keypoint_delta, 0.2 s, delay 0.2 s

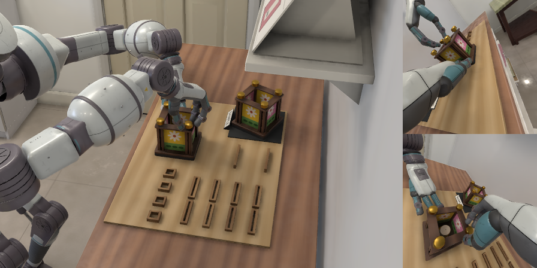R -37 971 1279, 0 100 3, 83 -2 55, 29, tips 21 33 153, 34 83 155, 9 82 154. L -74 1113 1505, 18 98 -4, -20 8 98, 36, tips 73 -128 92, 37 -178 119, 6 -191 124. Base. Camera 1114, 0 62 78, 100 0 0

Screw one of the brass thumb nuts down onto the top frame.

R502502498496500497504500502t500500500i500500500m500500500 L501507491501496502494504531t500500500i505503502m502506506 B500500500
